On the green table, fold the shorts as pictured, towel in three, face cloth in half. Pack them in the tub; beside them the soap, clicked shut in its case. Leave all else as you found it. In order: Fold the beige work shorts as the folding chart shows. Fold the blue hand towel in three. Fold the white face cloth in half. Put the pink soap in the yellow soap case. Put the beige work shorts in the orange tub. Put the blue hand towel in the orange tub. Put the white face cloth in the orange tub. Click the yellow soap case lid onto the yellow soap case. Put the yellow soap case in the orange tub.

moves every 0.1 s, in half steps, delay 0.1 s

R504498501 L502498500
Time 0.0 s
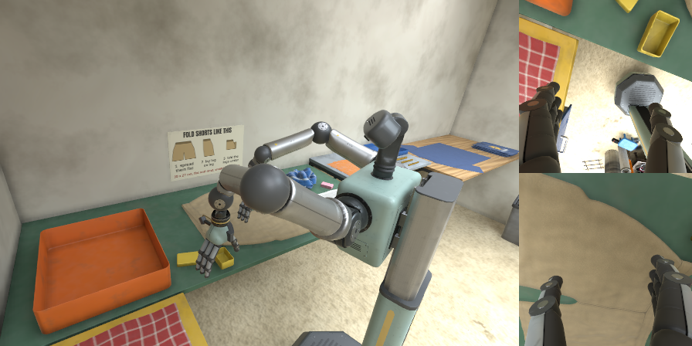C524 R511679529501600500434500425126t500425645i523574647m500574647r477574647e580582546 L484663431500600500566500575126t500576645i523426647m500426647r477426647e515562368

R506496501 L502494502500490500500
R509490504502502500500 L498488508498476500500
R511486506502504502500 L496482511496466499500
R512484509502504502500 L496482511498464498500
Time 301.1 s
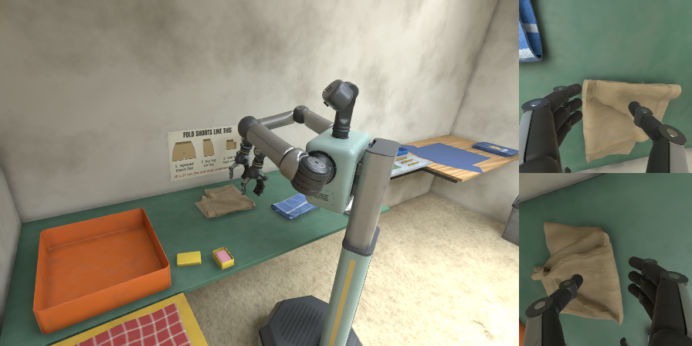C524 R484681626480597490585523548068t500456645i523542647m500542647r477542647e569582634 L505680581483598489419480445069t500544645i523457646m500457647r477458646e503577525

R482510506500492502500 L506510518
R487510503500494502500 L505512513500500502500
R491508502500496502500 L504512509
R494508501 L505508507
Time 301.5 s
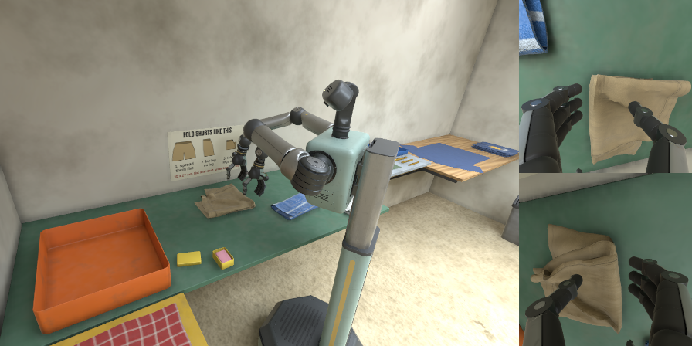C524 R480683629479597488581524553069t500456645i523542647m500543647r477543647e566584632 L506683586482598487419478445069t500544645i523457646m500457647r477458646e509580530

R496508499500498500500 L503506503
R497506497 L502508498
L500504498
hold
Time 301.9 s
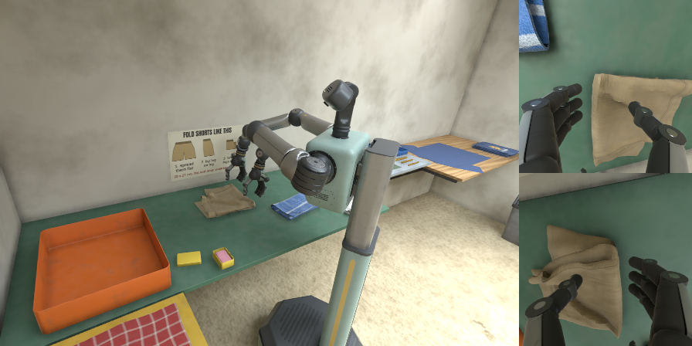C524 R479685629479597487580524554069t500456645i523542647m500543647r477543647e564586631 L507685588482598487419478445069t500544645i523457646m500457647r477458646e510582531

L501498496500500502500
hold
hold
hold
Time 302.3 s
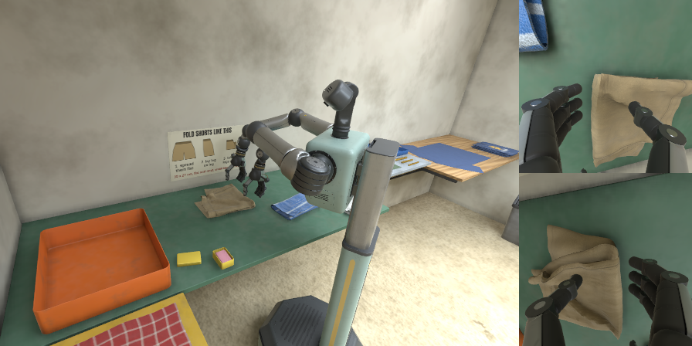C524 R479685629479597487580524554069t500456645i523542647m500543647r477543647e564586631 L507685588481597487419477445069t500544645i523457646m500457647r477458646e510582532

R499498496
L499498494
hold
hold
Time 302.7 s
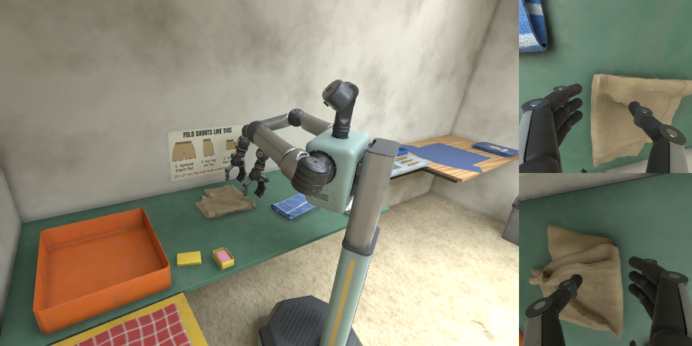C524 R478686629479597488580524554069t500456645i523542647m500543647r477543647e564586631 L507685587481597487419477445069t500544645i523457646m500457647r477458646e510582532

hold
R505502497t500502500i500499500m500499500r500499500 L502504498t500499500i500501500m500501500r500501500
R508508493t500506500i500497500m500497500r500497500 L502510498t500498500i500502500m500502500r500502500
R510516492t500503500 L504516499i500501500m500501500r500501500
R510520492t500504500 L504520499t500491499i500505500m500505500r500505500
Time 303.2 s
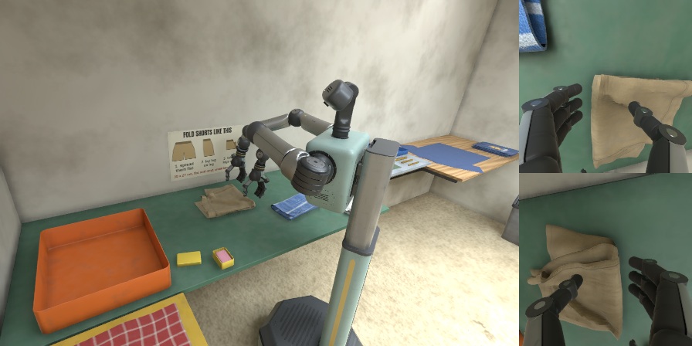C524 R479687629479597488580524554067t500457645i523542647m500542647r477542647e564586631 L507687588481597487419477445068t500544645i523458646m500458647r477458646e510583532

R512526490498500500500t500512498i500493499m500493499r500493499 L504524499t500497500i500503500m500503500r500503500
R512530490t500503500i500497500m500497500r500497500 L504528499t500495500i500505500m500505500r500505500e499538504
R510530492t500501500i500499500m500499500r500499500 L506528499i500501500m500501500r500501500e499546504
R508530493t500505500i500497500m500497500r500497500 L504528499t500492500i500504500m500504500r500504500e499544504
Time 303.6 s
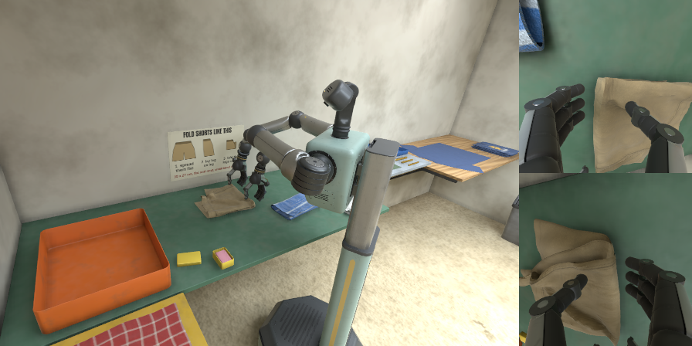C524 R481692627479597487580525554054t500465644i523536646m500537646r477537646e565589632 L508692588481597487419477445060t500539645i523462646m500462647r477462646e511588533

R507528495t500500501i500498500m500499500r500499500 L504526499t500499500i500501500m500501500r500501500e501542504
R505524497t500502500i500499500e489512494 L502522498t500499500e502536500
R503516497t500498500i500499500m500498500r500498500 L502516498t500491498i500506499m500506499r500506499e504528501
R503510497 L502510498t500501500i500502500m500502500r500502500e504520501
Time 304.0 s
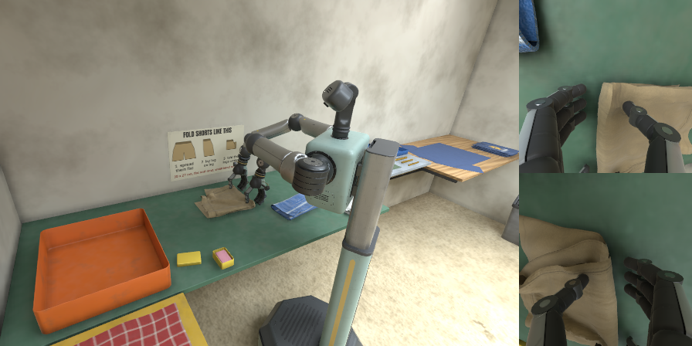C524 R482699627479597487581525554053t500465645i523535647m500536646r477536646e565592632 L508698588481597487419477445054t500535645i523464646m500464647r477464647e510597533

R503506497t500499500 L503506497t500501500e504514501
Lt500504501e504504501
hold
L501500496500502500500
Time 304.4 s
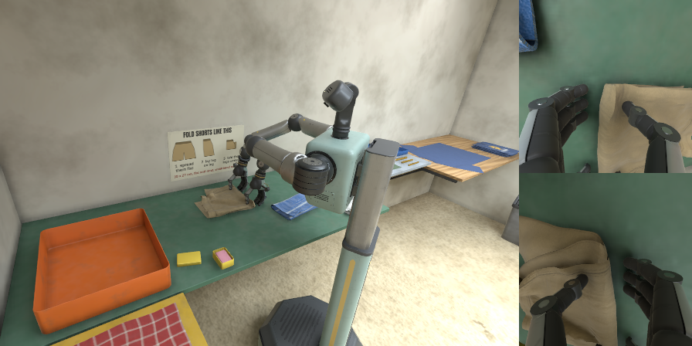C524 R483700627479597487580525554052t500464645i523534646m500534646r477534646e564593632 L508700589481597487419477445050t500534645i523466646m500466646r477466646e511599533

hold
L501500496500500500500
hold
R500502498r500501501 L501502496
R500504498t500502500i500498500m500499500r500499500 Lt500498500i500501501m500501501r500501501
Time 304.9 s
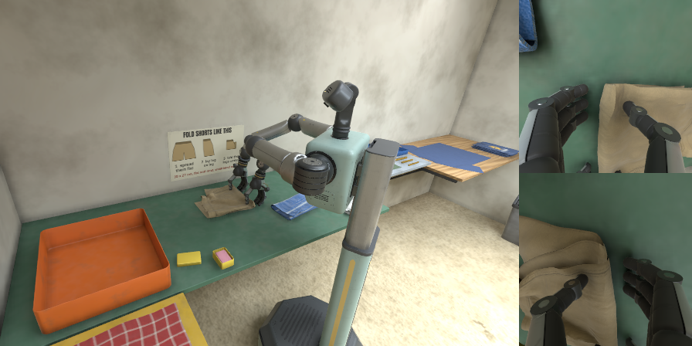C524 R483701627479597487581525554052t500464645i523534646m500534646r477534646e564593632 L508700589481597487419478446051t500536645i523466646m500466646r477467646e510599533

R499506496t500503499i500499500 L499504496t500497499i500501500m500501500r500501500
Rt500508499i500496500m500496500r500497500 L497504495t500492499i500504500m500504500r500504500
R495506495t500515496i500492499m500492499r500493499 L495504493t500484497i500508499m500508499r500508499
R495506493498500500500t500517496i500491499m500491499r500491499 L493504492t500483496i500509499m500509499r500509499
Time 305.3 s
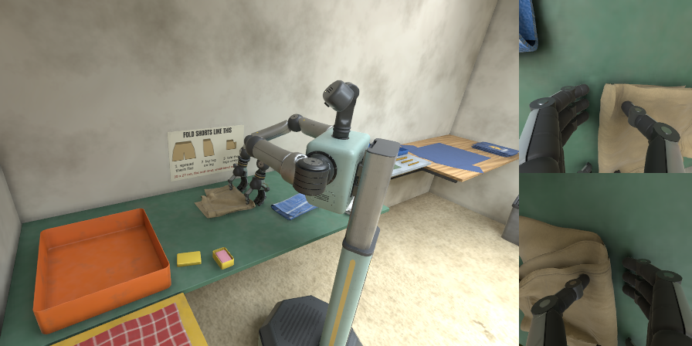C524 R483701627480597487581524554046t500468644i523532646m500532646r477532646e564593631 L508700589482598488419478446046t500532644i523468646m500469646r477469646e510599533

R495504493t500520494i500488498m500488498r500488498 L493504492t500479494i500512498m500512498r500512498
R497502493t500514497m500491499r500490499 Lt500486496i500509498m500509498r500509498
R497500495t500491504i500502502m500501502r500501502 L499500494t500509503i500498501m500498501r500498501
R499498496t500488505i500503502m500503502r500503502 L499498494t500514505i500497502m500497502r500497502
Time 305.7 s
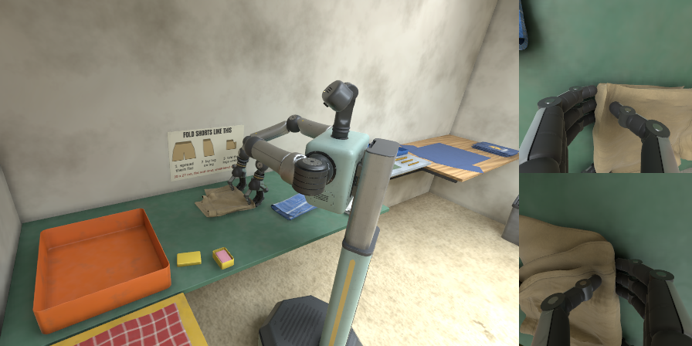C524 R481702626480597486581524554017t500486640i523521645m500520645r477520644e563594631 L507701588481597487419477446016t500514640i523480644m500480644r477480644e509599532

R499498496 L497498495t500516506m500496502r500496502
R497502495t500496502i500501501m500500501r500500501 L495500495t500506503i500499501m500499501r500499501
R497504495t500502500 L495502495t500498500
R497504493t500509498i500497500m500497500r500497500 L495502495t500488496i500504499m500504499r500504499
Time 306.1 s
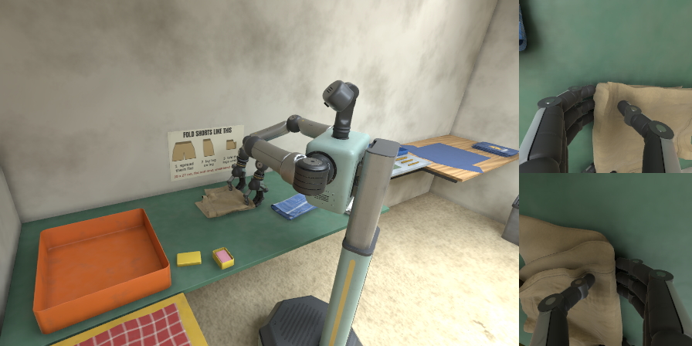C524 R481701625480597486581524554030t500475645i523523646m500523646r477523646e562594630 L507700587481597487419477446033t500527646i523477646m500477646r477477646e509599532

R495504493t500517494i500492498m500492498r500492498 L493504492t500479493i500509498m500509498r500509498
R495504493t500523490i500487496m500488496r500488496 L493504492t500476490i500512497m500512497r500512497
R495504493t500520491i500488496m500488496r500488496 L495502493t500480492i500511497m500511497r500511497
R497500495i500491498r500490498 Lt500486494i500510498m500510498r500509498
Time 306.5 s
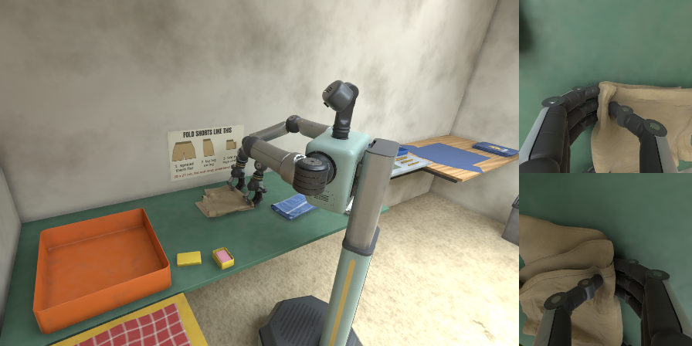C524 R480702625480597486581524554008t500490640i523515644m500516645r477515644e561595629 L505701587481597487419477446008t500510640i523485644m500484644r477485644e508599531

R497498495t500511496i500493499m500491498 L499500494i500508498m500509498r500508498
R497500495m500490498 L497500493t500491497m500509498
R495500495t500511496i500494499r500493498 Lt500490496i500506498m500510497r500505499
R495500495t500512495i500493498m500488497r500492498 L495502493t500490496
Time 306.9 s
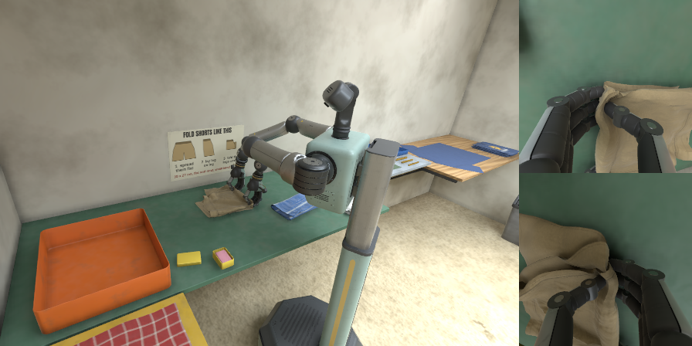C524 R479702624480597486581525554006t500493640i523512644m500516645r477513645e561595629 L505701586481597487419477446003t500506639i523490644m500486645r477491643e507599531

Lt500491496i500505499m500510497
Rt500511495i500494498 Lt500492497m500509497
Rt500512494i500494498 Lt500491496i500505499m500510497
R499502496t500514494i500493498m500487496r500492497 Lt500489495i500506498m500511497r500506499
Rr500491497 Lt500488495i500507498
Rt500514493 Lt500488494m500512496
Rt500515492i500492497m500486495 Lm500513496r500506498
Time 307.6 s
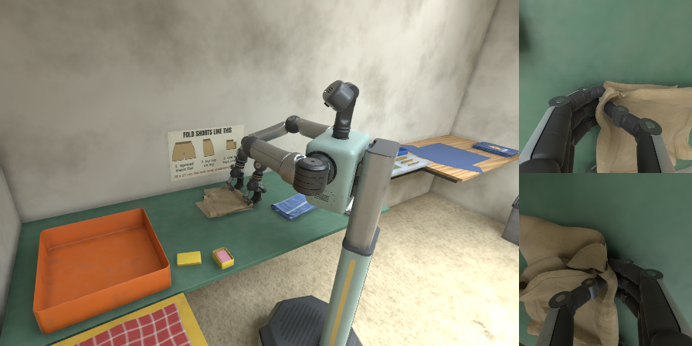C524 R479702624480597486581525554005t500493641i523510645m500516646r477511645e560595629 L504701586481597487419477446002t500506640i523491644m500486646r477492644e507599531

Rr500491497 Lt500487494i500507498r500507498
hold
Li500507497
Lt500486493i500508497m500514495
L497504495r500507497
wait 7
R498496498 L499498494
R498488498 L497492493e500490500
R497482495 L497484495e502482502
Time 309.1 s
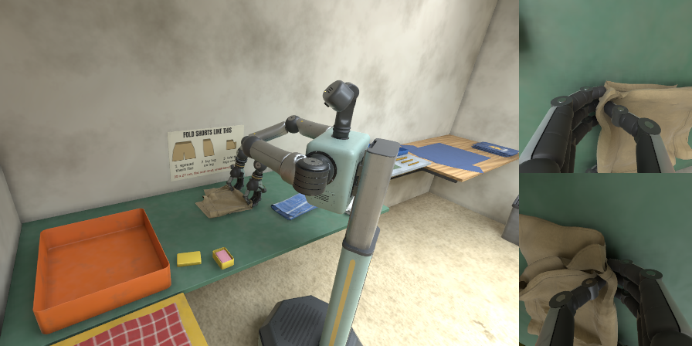C524 R479702624480597486581525554005t500493641i523510644m500516646r477511645e560595629 L504700586481597487419477446002t500506641i523492645m500486647r477493644e507598530

R497476495 L499476496e502474502
R499470496m500486495 L499472494t500486493i500507497e498472500
R499464496r500492497 L497466493m500515494e498470498
R497462495 L497464493m500516494e497466495
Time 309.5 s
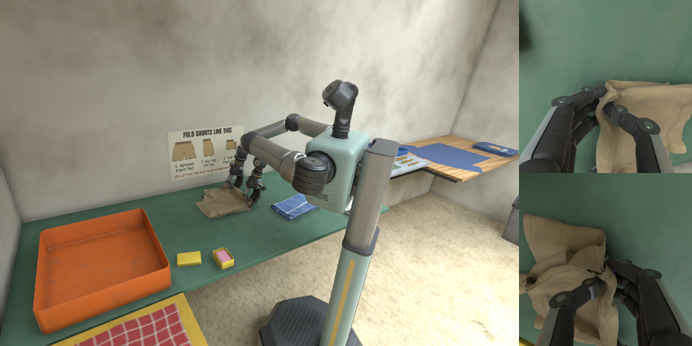C524 R478697623480597486581525554005t500493641i523509644m500515646r477510645e560592629 L503696585481597487419477446002t500505641i523493644m500485647r477494644e506593530

R495460495 L496462491i500507497r500507497e499466496
R495460493 L494462491t500486492
R495460493 L494462491
R493462492 L494462491r500506498e497472493
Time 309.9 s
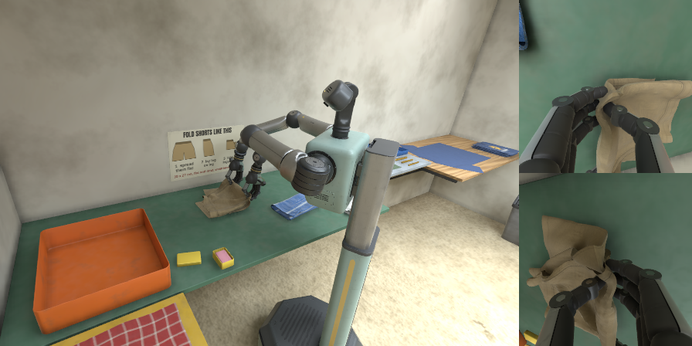C524 R477689622480597486581525554005t500492641i523509644m500515646r477509645e561587629 L502688584481597487419477446002t500505641i523494644m500485647r477495644e505585529

R493464492 L496464491e505464497
R493468492 L496470491
R495472493 L495474493m500517494
R499484496 L499486494r500506497
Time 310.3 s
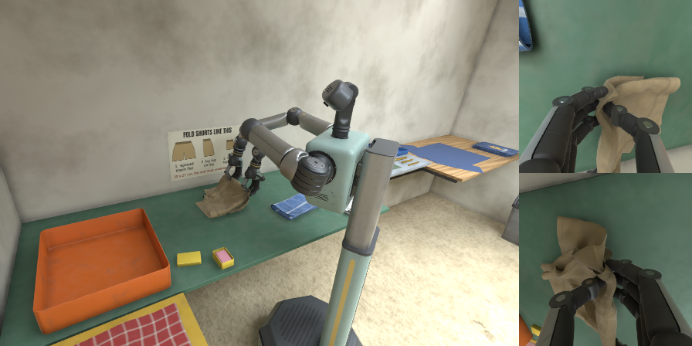C524 R475682621480597486581525554005t500492642i523509644m500515646r477509645e561583628 L501681583481597488419477446002t500505641i523494644m500485647r477495644e505578527

R500494498 Lt500485492
hold
Rt500516492
L501498496i500507497
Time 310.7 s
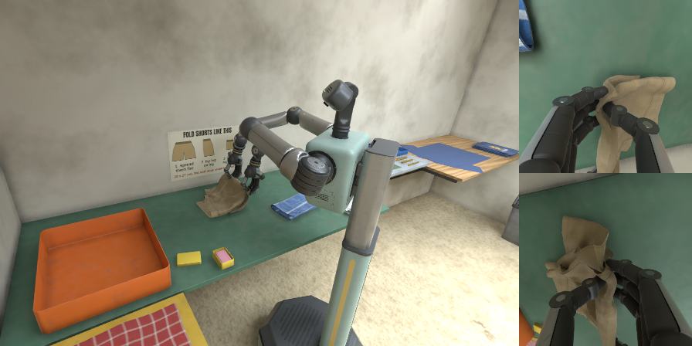C524 R475680621480597486581525554005t500492642i523509644m500515646r477509645e561582628 L501679583481597487419478446002t500505641i523495644m500485648r477495644e504577526

hold
Ri500493498m500486495 Lr500507497
R499492496502500500500r500491497 L499494496
R495486493502500498500m500485495r500491496 L495486493
R490478490503500497500i500492497 L492480488
R488476489t500517491 L488476487
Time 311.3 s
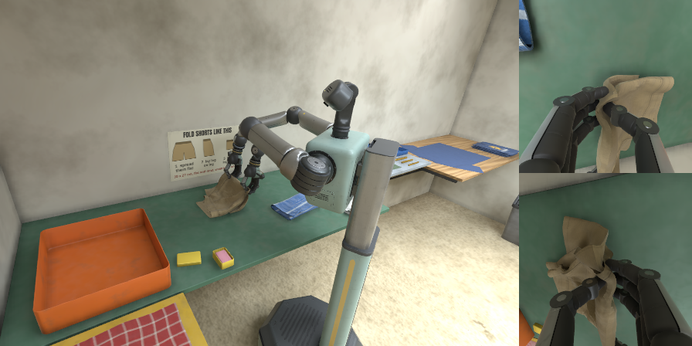C524 R474679621480597487581524554005t500492642i523508645m500515647r477509645e560582627 L500678583481597487419477446002t500505641i523495644m500485648r477495644e504576526

R490474488 L488476487e498480491
R490472490 L490474488e504470493
R490468490 L488470487e504468491
R488468487 L488468487
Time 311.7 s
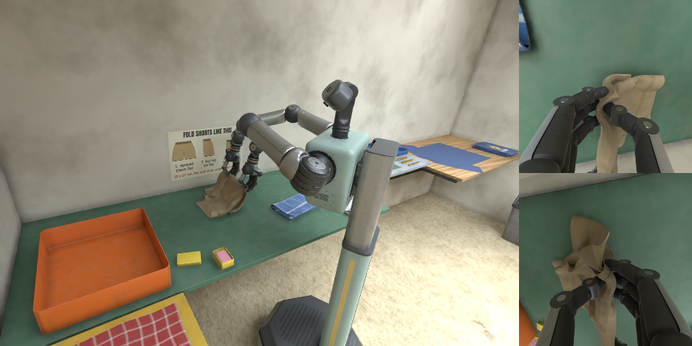C524 R471674619481597487581522554005t500492642i523508645m500515647r477509645e558579624 L497673580481597487419478446002t500505641i523495644m500485648r477495644e503571523

R487466485 L487466485
R486464487 L487464485
R486460487500502500500 L485462484
R488460487 L487462485500502500500e503472488
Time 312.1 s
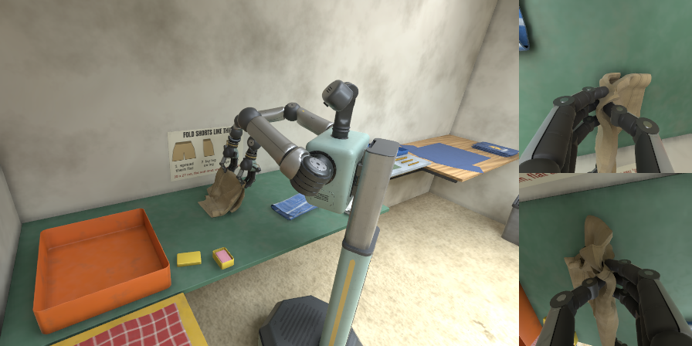C524 R468667617481597487581523554005t500492642i523508645m500515647r477509645e556576621 L494666578481597488419478446002t500505641i523495644m500485648r477496644e502566520

R488458487 L486458487e511462488
R490456488 L487456485e511462488
R490454488500502500500 L485456484498502500500
R488454489500504502500 L484456486
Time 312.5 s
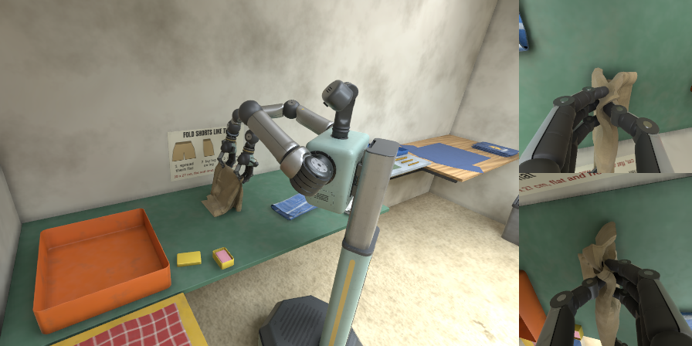C524 R466659615481597487581522554005t500492642i523508645m500515647r477509645e554572618 L491658576481597488418478447002t500505641i523495644m500485648r477496644e503558516

R490456490500504502500 L484454486500504502500
R492454490500504500500 L484454486500504502500
R494450491500506500500 L484452486500504500500e509472486
R496454491500506500500 L486454487500506500500e519466488
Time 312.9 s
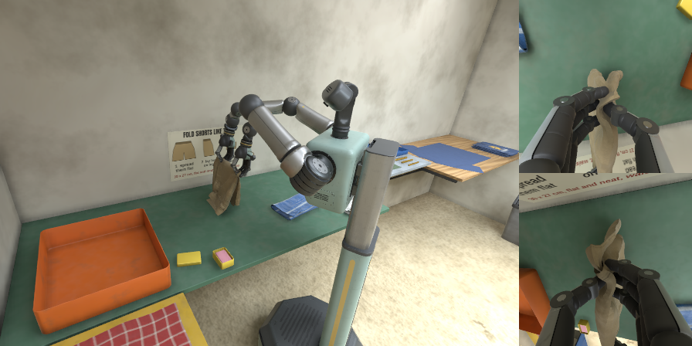C524 R463649613480597487583523551005t500492642i523508645m500515647r477509645e553567615 L487648574480597488417477449002t500505641i523495644m500485648r477496644e503552512

R495454493498508502500 L484454486498508502500e521466490
R497452495498508502500 L484452488498508502500e516474491
R498452498500510500500 L484454488498508502500e512478490
R500456498500512500500 L482456488498510502500e512482490
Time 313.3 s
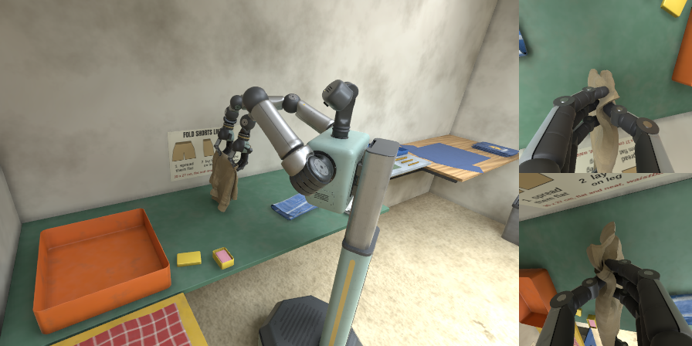C524 R461639612479597487585524546005t500492642i523508645m500515647r477509645e553563612 L484638572479597488414476454002t500505641i523496644m500485648r477496644e507544509

R500458498498512502500 L480456490498512502500e512482490
R502458500498514502500 L482458490498514502500e512484492
R506458501498516502500 L481460492498516502500e512484492
R508462502498516502500 L479462491498516502500e511486494
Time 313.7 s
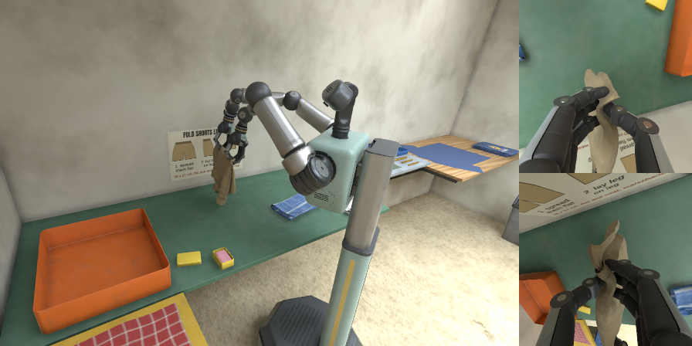C524 R461630612478597489589525538005t500493642i523508645m500515647r477509645e553559610 L479629570478597488411475462002t500504641i523496644m500485648r477496644e510539506

R508462502498518502500 L479462493498518502500m500518493e511486494
R508466502498520502500 L477466493498520502500e511488496
R508474502500518502500 L481474494498516502500
L493486496500508502500
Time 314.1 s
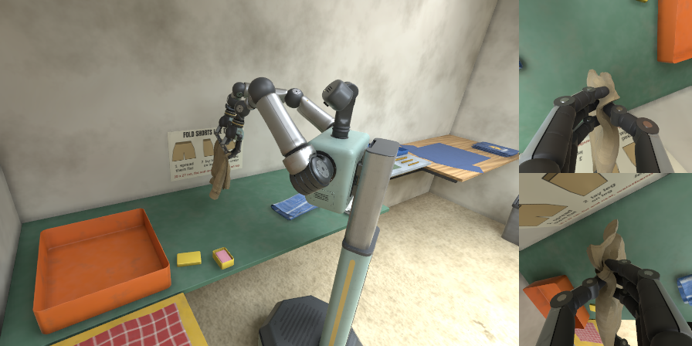C524 R462623613475596490593527525005t500493642i523508645m500515647r477509645e555556610 L474622569475596490407473475002t500504641i523496644m500485648r477496644e512535504

hold
R502498498
L501500496
hold
